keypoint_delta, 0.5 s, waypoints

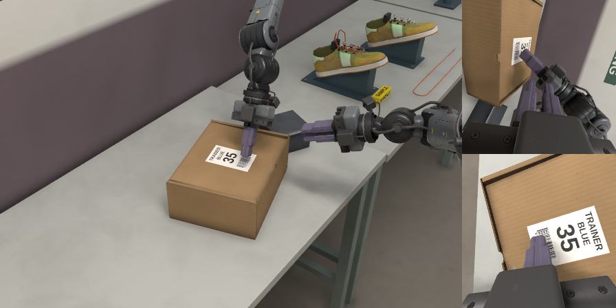R 40 782 1078, -17 87 -46, -89 6 45, 0. L 183 690 1027, -89 32 33, -30 -95 10, 13. Base. Camera 930, 0 59 81, 100 0 0

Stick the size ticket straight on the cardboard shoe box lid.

R489418497535493478467498509 L515486478504477536536551523 B500500500
